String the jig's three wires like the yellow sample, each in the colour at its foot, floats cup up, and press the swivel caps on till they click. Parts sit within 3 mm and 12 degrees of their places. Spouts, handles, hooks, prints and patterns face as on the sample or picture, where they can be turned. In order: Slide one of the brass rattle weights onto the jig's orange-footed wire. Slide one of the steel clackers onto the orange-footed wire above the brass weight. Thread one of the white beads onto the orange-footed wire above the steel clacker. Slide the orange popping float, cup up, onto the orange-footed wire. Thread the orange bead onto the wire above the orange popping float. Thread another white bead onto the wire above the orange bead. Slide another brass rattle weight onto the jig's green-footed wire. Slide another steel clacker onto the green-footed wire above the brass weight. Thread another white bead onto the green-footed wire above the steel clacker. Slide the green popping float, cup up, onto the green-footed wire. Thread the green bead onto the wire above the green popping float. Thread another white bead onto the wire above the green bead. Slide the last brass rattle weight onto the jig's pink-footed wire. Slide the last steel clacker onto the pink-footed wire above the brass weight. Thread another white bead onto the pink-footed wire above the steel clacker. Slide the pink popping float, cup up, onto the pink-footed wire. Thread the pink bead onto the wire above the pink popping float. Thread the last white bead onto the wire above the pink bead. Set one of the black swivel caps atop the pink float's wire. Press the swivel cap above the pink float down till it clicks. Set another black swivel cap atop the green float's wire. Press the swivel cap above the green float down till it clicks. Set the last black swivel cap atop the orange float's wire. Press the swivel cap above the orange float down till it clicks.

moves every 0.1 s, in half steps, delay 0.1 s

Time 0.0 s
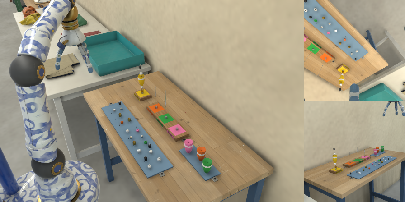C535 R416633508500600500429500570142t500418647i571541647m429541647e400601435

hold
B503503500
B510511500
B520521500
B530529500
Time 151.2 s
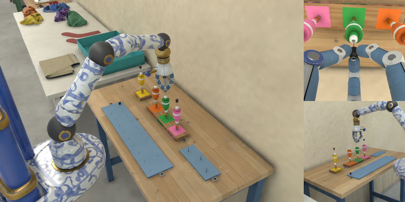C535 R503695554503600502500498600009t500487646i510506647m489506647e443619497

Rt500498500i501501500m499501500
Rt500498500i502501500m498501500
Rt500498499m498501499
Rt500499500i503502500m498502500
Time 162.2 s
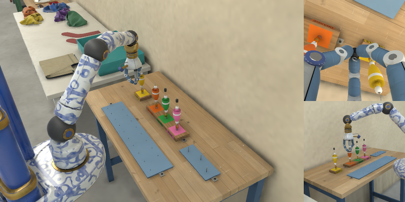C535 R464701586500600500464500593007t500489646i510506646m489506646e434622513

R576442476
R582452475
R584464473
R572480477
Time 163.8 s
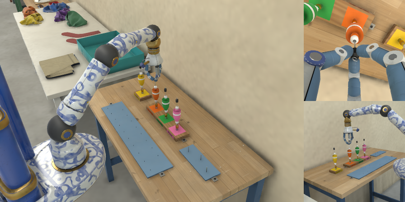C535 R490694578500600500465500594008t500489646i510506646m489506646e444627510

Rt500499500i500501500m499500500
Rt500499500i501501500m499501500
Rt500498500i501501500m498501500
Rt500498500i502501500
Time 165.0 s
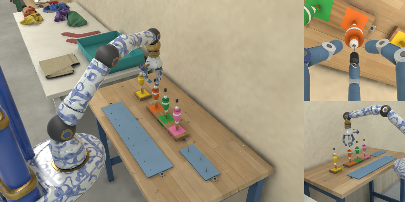C535 R490699578500600500465500594041t500471646i524514646m475514646e445628510

R500530500
R500530500
R500530500
R500532500
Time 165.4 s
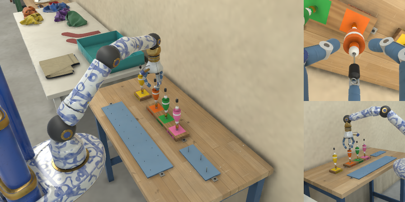C535 R490705578500600500465500594047t500468646i527516646m473516647e446629511

R500532500
R500534500
R500532500
R500526500
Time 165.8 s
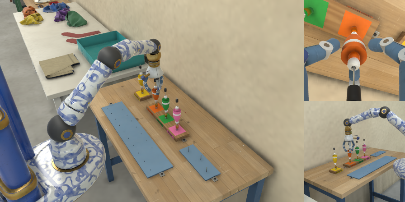C535 R490713578500600500465500594047t500468646i527516646m473516647e447630511

R500522500
R500518500
R500520500
R500526500
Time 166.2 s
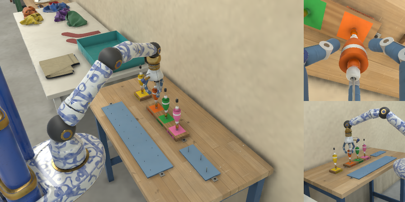C535 R490716578500600500465500593047t500468646i527516646m473516647e447631512

R500530500
hold
R502528500
R502516500
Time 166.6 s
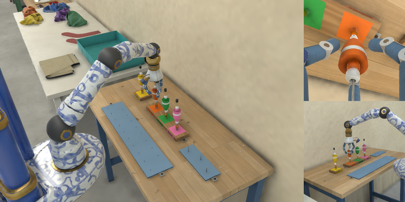C535 R490717578501600501465500593047t500468646i527516646m473516647e447631512

R502502498
R500484500
R500466500
R500450500
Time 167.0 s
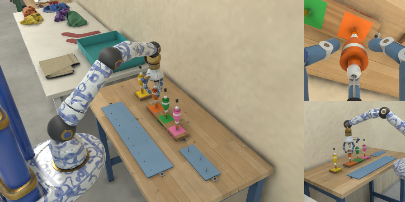C535 R490715578500600500465500594047t500468646i527516646m473516647e447631512

R500446498t500502500i498499500m502499500
R500452500t500508500i493496500m507496500
R500460500t500511500i490494500m510494500
R500468500t500511500i490494500m510494500
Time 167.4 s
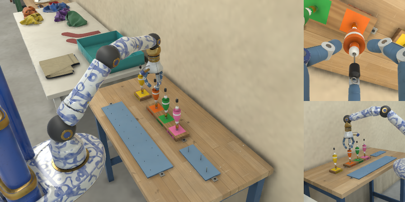C535 R490704578500600500465500593038t500473646i524514646m476514647e445629511

R500476500t500503499i496498498m505497498
R500482500t500501500i499499500m501499500
R500486500t500501500i499499500m501499500
R500488500t500505499i495497499m505497499
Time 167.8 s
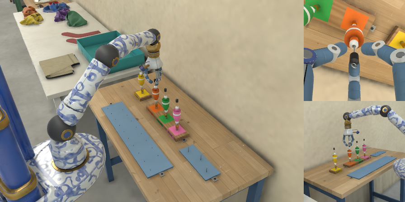C535 R490699578500600500465500594024t500479646i518510646m483510646e445628511

R500490500t500503500i497499500m503499500
R500494500t500504501i497498501m503498501
R500496500t500503501i498499501m503499501
R500496500t500504500i497498500m504498500
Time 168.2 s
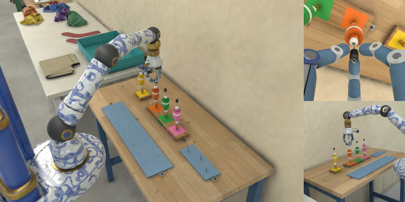C535 R490697578500600500465500594016t500484647i514508646m486508647e444628511

Rt500505500i496498500m505497500
Rt500505500i496498500m504497500
Rt500500499i496498500m500500499
Rt500503498i497498498m504498497
Rt500507496i493496495m509495495
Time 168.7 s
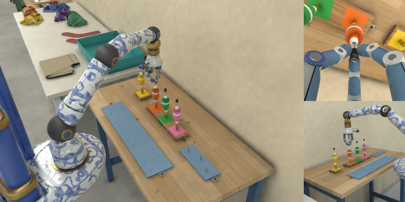C535 R490696578500600500465500594010t500486647i511506647m489506647e444628511

Ri494497496m508495496
R500498500t500505498i495498497m506497497
R500496500i496498498m504497498
R500492500t500504498i497498498
R500488500
Ri496498498
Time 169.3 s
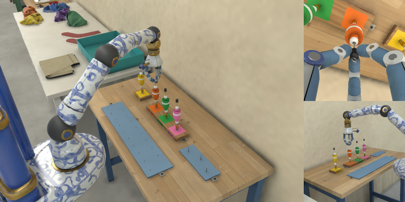C535 R490696578500600500465500594009t500487647i511506646m489506647e444628511

Rt500504499m504498498
hold
Ri496499498
Rt500503499i497499499m503499499
R498496500t500501500i499500500m501500500
R498490500t500500499i501500500m499500500
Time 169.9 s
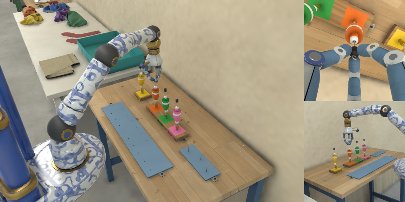C535 R490695578500600500465500594010t500487647i512507647m489506647e444628511

R498478498t500499500
R496466497t500498499i502501499m499501499
R481454489t500495500i504503500m496503500
R460448479t500491500i509505500m491505500
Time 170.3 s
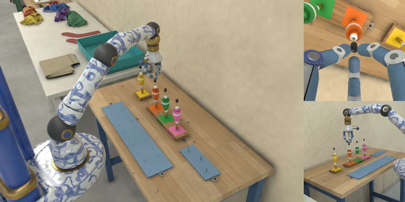C535 R489689577500600500465500594012t500485647i513507646m488506647e443627511

R438458466t500488500i511507501m488507500
R419474457e449440441
R412482452i505503500
R416484452
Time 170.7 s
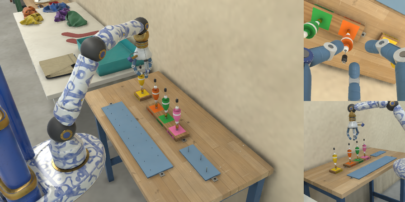C535 R475682570501600500465500594037t500473647i523513647m477513647e434616501

R432488463
R453492474
R476496487
hold
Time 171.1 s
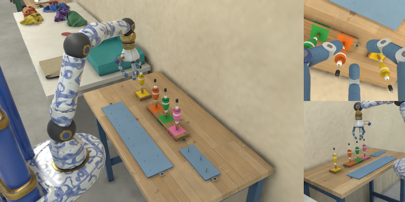C535 R462679563501600500465500594040t500472647i524514647m476514647e423607492

R500500500
hold
hold
hold
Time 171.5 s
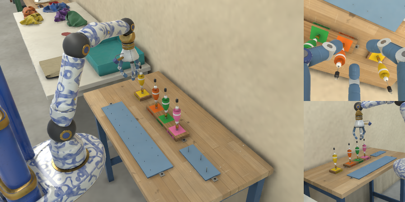C535 R461679562500600500465500594040t500472647i524514647m476514647e422607491

hold
hold
hold
hold
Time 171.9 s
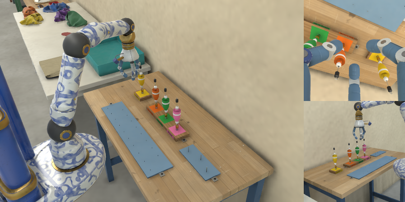C535 R461679562500600500465500594040t500472647i524514647m476514647e422607491

hold
hold
hold
hold
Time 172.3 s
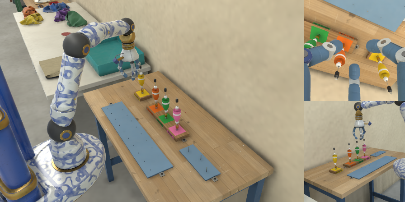C535 R461679562500600500465500594040t500472647i524514647m476514647e422607491

done
